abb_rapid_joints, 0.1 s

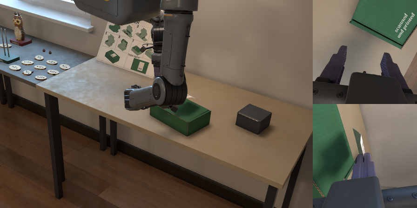R joints -12 13 -71 80 70 1 -67, 310 -59 160, 97 0 -26, 26 0 97, 0. L joints 37 34 -70 94 -70 -36 60, 373 122 163, 1 -15 -99, -96 -29 4, 64. Torso joints 698. Base. Camera -845 -1037 973, 62 60 -50, 72 -70 5
T_ROB_R: MoveAbsJ [-12.5,12.9,-71.1,79.6,70.2,1.1,-67.2], vmax, fine, tool0;
T_ROB_R: g_MoveTo 0.2;
T_ROB_L: MoveAbsJ [37.5,34.1,-69.9,94.4,-69.8,-36.4,59.8], vmax, fine, tool0;
T_ROB_L: g_MoveTo 64.0;
Set_torso [698.4];
Set_base [0.0,0.0,0.0];

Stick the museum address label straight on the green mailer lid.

T_ROB_R: MoveAbsJ [-14.3,10.9,-69.3,78.8,69.1,3.3,-68.4], vmax, fine, tool0;
T_ROB_R: g_MoveTo 0.0;
T_ROB_L: MoveAbsJ [38.6,32.1,-69.9,91.5,-68.9,-34.7,56.5], vmax, fine, tool0;
